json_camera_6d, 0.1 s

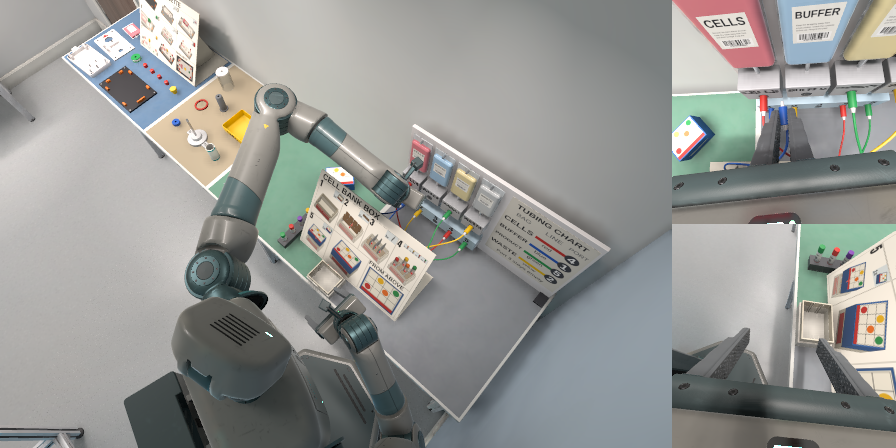R -36 236 1215, -35 -7 93, 71 -67 22, 104. L 226 -87 1257, 37 1 93, 79 52 -32, 12. Camera 2148, -8 -45 -89
{"right": {"position": [-0.036, 0.236, 1.215], "rotation": [-0.612, -0.739, -0.282, 0.710, -0.670, 0.217], "gripper": 0.104}, "left": {"position": [0.226, -0.087, 1.257], "rotation": [0.490, -0.852, -0.184, 0.791, 0.523, -0.317], "gripper": 0.012}}

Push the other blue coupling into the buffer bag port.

{"right": {"position": [-0.036, 0.236, 1.216], "rotation": [-0.612, -0.739, -0.282, 0.710, -0.670, 0.217], "gripper": 0.104}, "left": {"position": [0.258, -0.063, 1.267], "rotation": [0.553, -0.808, -0.203, 0.727, 0.587, -0.356], "gripper": 0.000}}
